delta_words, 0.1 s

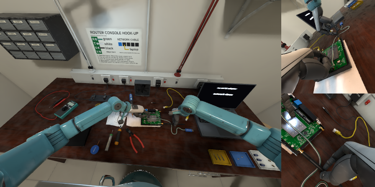R 219 573 278, -1 91 -41, 5 41 91, 1, tips 15 35 124, 17 57 126, 7 45 63. L -3 578 327, 14 99 4, -94 15 -30, 0, tips 33 -78 95, 29 -109 122, 5 -40 64. Base. Head 3 47. Camera 1343, 0 73 69, 100 0 0

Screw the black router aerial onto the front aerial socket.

R left 1 near 2 tipaway 21 ccw 1 tipright 1 open 5t500497500i499503500 L left 1 down 2 tipleft 1t501500500i500501500m500500500 B500500500 E499500
